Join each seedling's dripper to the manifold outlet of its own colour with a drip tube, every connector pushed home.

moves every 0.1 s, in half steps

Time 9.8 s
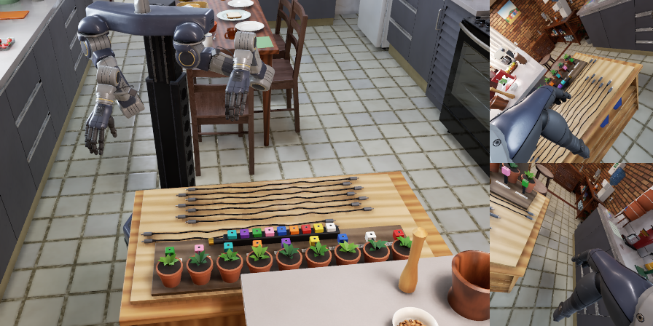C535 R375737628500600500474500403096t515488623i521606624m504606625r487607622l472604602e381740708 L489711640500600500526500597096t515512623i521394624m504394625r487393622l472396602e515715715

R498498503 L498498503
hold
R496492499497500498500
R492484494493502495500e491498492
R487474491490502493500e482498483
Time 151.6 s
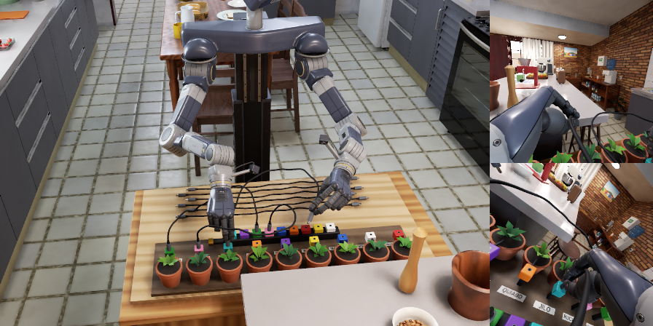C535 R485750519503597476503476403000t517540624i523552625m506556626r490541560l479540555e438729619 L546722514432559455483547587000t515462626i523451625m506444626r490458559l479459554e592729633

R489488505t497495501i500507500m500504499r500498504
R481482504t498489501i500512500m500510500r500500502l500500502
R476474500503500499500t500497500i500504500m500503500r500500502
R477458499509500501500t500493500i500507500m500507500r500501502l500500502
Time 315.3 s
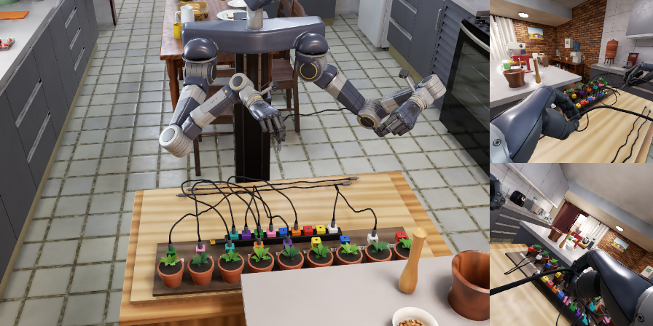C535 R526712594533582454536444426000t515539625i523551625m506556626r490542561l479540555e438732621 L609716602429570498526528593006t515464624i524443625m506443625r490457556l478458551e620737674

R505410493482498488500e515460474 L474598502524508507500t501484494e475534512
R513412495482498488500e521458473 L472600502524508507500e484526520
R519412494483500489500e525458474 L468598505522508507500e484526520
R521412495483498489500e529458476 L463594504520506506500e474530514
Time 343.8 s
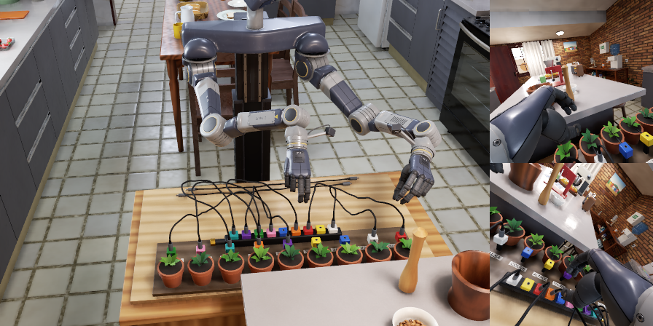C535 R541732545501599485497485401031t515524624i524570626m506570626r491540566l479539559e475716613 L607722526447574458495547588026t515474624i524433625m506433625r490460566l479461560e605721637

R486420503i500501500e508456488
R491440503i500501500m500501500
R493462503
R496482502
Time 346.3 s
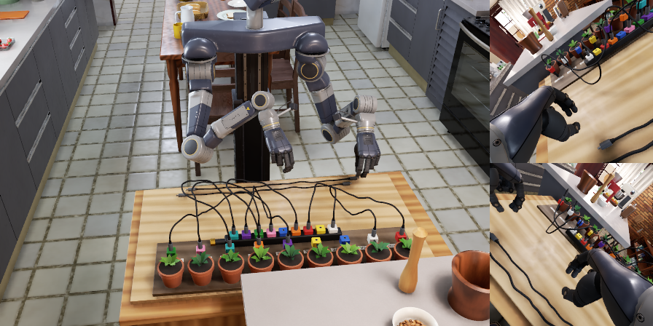C535 R532752608506600498539496408026t515526624i524568625m506567625r490540566l479539559e455747630 L598758608494600493493506600018t515470625i524437626m506437625r490460566l478461560e588764689

R499542540498496503500 L491536564513496487500
R499526523498498503500 L493522539510498492500
R499512509 L496512519
hold
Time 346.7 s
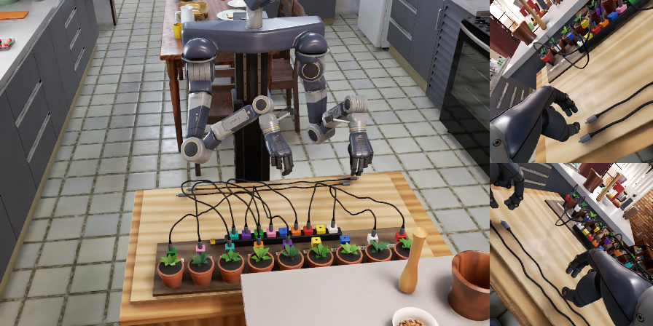C535 R532758613504600497541495409026t515526624i524568625m506567625r490540566l479539559e453751634 L596764618500600500491500600017t515470625i524437625m506437625r490460566l478461560e576767693

R499498502
hold
hold
hold
L499500502
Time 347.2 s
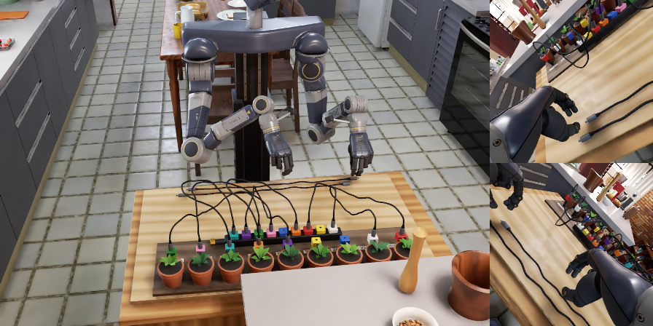C535 R532758613503600497541496409026t515526624i524568625m506567625r490540566l479539559e453751634 L597764618500600500491500600017t515470625i524437625m506437625r490460566l478461560e576767693

R500500500 L500502500
hold
hold
hold
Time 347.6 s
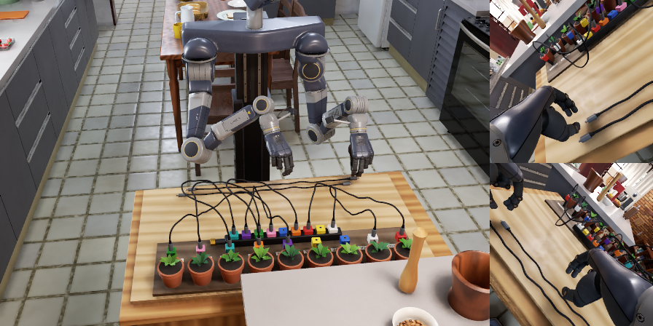C535 R532758613503600497541496409026t515526624i524568625m506567625r490540566l479539559e453751634 L597764617500600500491500600017t515470625i524437625m506437625r490460566l478461560e576767693

L493504503
L487514501
L480526501500502500500
L477534501500504500500
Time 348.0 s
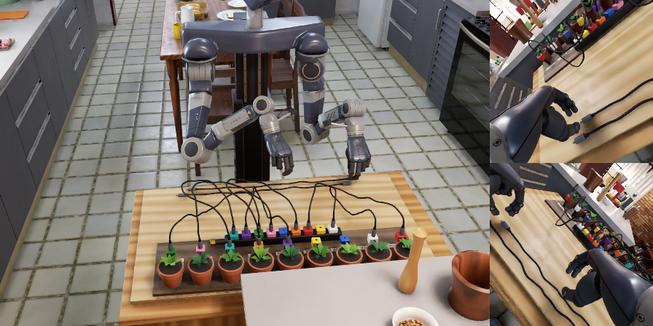C535 R532758613503600497541496409026t515526624i524568625m506567625r490540566l479539559e453751634 L594769617499600500492500600017t515470625i524437625m506437625r490460566l478461560e571768694

L479534503
L484532502
L492526502
L496520502
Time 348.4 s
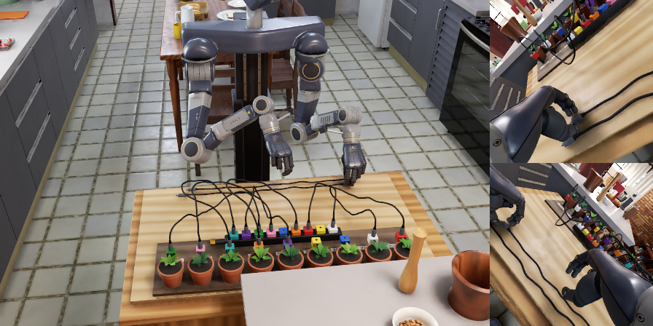C535 R532758613503600497541496409026t515526624i524568625m506567625r490540566l479539559e453751634 L591775617499600500493500600017t515470625i524437625m506437625r490460566l478461560e559768696

L499512502
L499506502
hold
hold
Lt500495500i500504500m500504500
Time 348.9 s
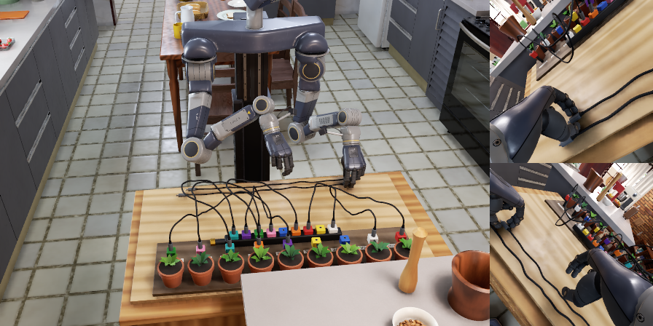C535 R532758613503600497541496409026t515526624i524568625m506567625r490540566l479539559e453751634 L591777617499600500493500600017t515470625i524437625m506437625r490460566l478461560e557768696

Lt500494500i500505500m500505500
Lt500494500i500505500m500505500
Li500506500m500505500
Lt501495498i500503499m500502499
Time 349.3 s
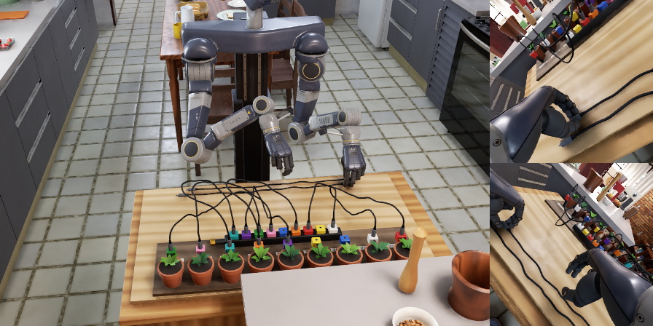C535 R532758613503600497541496409026t515526624i524568625m506567625r490540566l479539559e453751634 L591776617499600500493500600009t515466625i524442626m506442626r490460566l478461560e557768696

Lt501488496i499505498m500504498r500500498l501500498
Lt502482493i498507497m499507496r500500497
Lt502482493i498508497m499508496r500500497l501499497
Lt502482494i498509497m499509496r500500497
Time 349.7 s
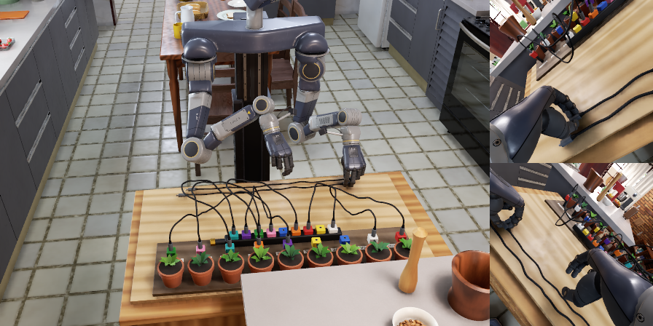C535 R532758613503600497541496409026t515526624i524568625m506567625r490540566l479539559e453751634 L591777617499600500493500600006t515464624i524442626m506442625r490460563l479461557e557768696

Lr500500497l501500498
Lr500500497l500500498
Lr500500497l500500498
hold
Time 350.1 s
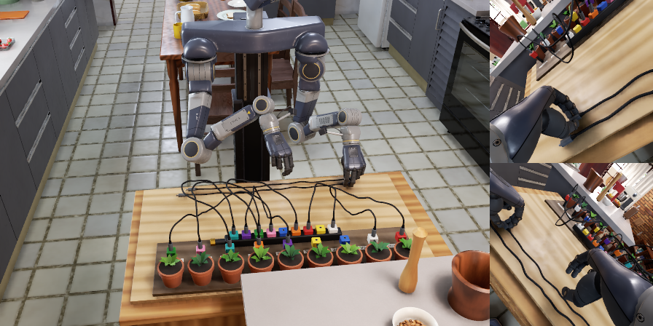C535 R532758613503600497541496409026t515526624i524568625m506567625r490540566l479539559e453751634 L591777617499600500493500600006t515464624i523442626m506442625r490460559l479460554e557768696

Lm500508496r500499497l500499498
hold
hold
L499490502r500499499l500499498
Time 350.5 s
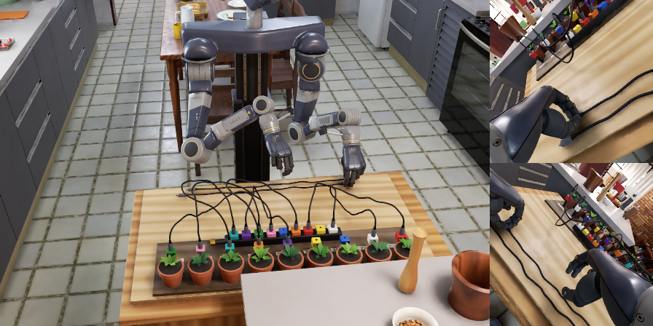C535 R532758613503600497541496409026t515526624i524568625m506567625r490540566l479539559e453751634 L591776617499600500493500600006t515464624i523442626m507442625r490459557l478459552e557768696

L499478502
L499456497494504501500
L500434493491506503500r499499499
L502416489487508508500
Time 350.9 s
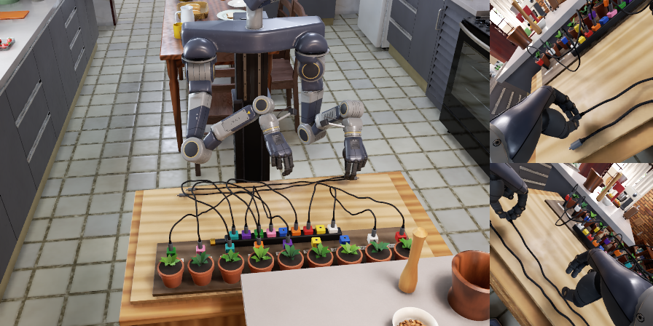C535 R532758613504600497541496409026t515526624i524568625m506567625r490540566l479539559e453751634 L591765616498600496496504600006t515464624i523442626m507442625r490458556l478458551e567768695

L503404485482512512500e612482484
L501400481478514511500e609474482
L501398481477514513500
L501398481477514513500
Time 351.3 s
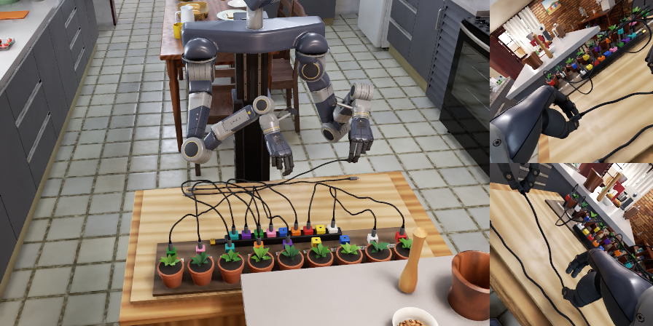C535 R532758613503600497541496409026t515526624i524568625m506567625r490540566l479539559e453751634 L592743611488597481505520598006t515464624i523442626m507442625r490458556l478458551e590763690

L501398481477514513500
L499398480477514513500
L499398480477512513500
L500398483479512513500
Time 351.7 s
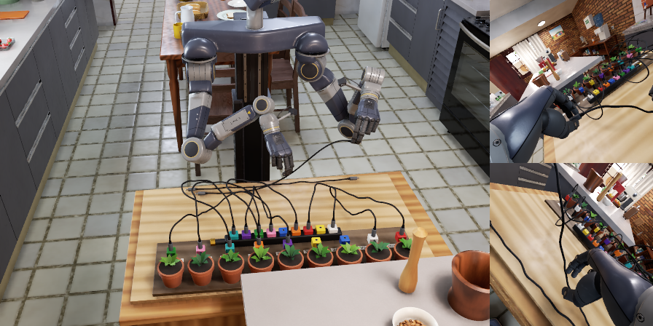C535 R532758613503600497541496409026t515526624i524568625m506567625r490540566l479539559e453751634 L592724606478592468511535593006t515464624i523442626m507442625r490458556l478458551e605754683

L501398488480512511500e554450471
L499398494482510509500e551446472
L499396497483510510500e546444468
L497396498483510510500e541442468
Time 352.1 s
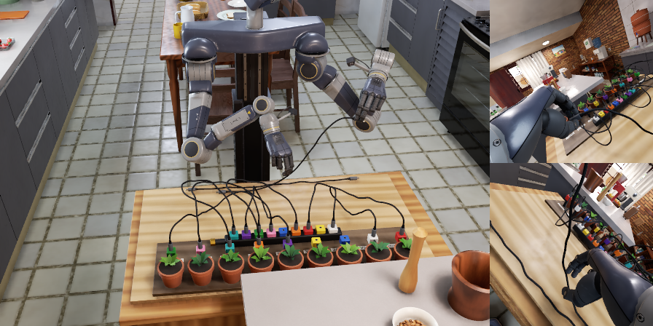C535 R532758613503600497541496409026t515526624i524568625m506567625r490540566l479539559e453751634 L592698604467584457516549585006t515464624i523443626m507442625r490458556l478458551e617742676

L497396498484508509500
L497396498484508509500
L497396498484510509500
L499398497484510509500
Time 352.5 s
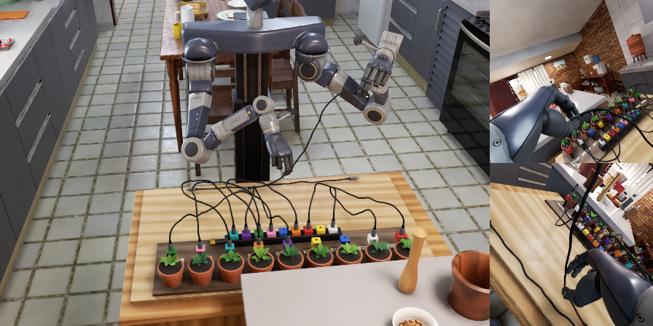C535 R532758613503600497541496409026t515526624i524568625m506567625r490540566l479539559e453751634 L591678603459577452518559579006t515464624i523443626m507442625r490458556l478458551e624728668

L499398497484508509500
L498398499484508509500e515438474
L497402498486508507500e513438477
L496414499488506507500
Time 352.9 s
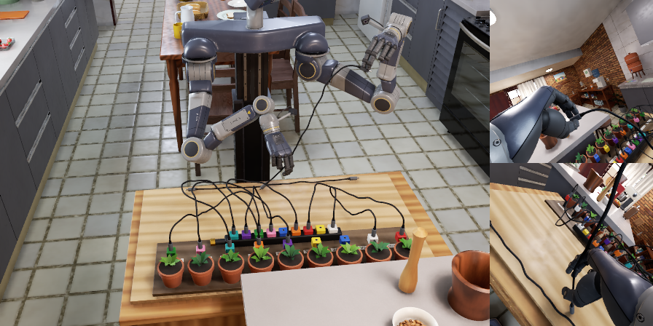C535 R532758613503600497541496409026t515526624i524568625m506567625r490540566l479539559e453751634 L591654601451568446519569570006t514464624i523443626m507442625r490458556l478458551e628714662

L496432499492504504500
L497454501
L499474502
L499488502
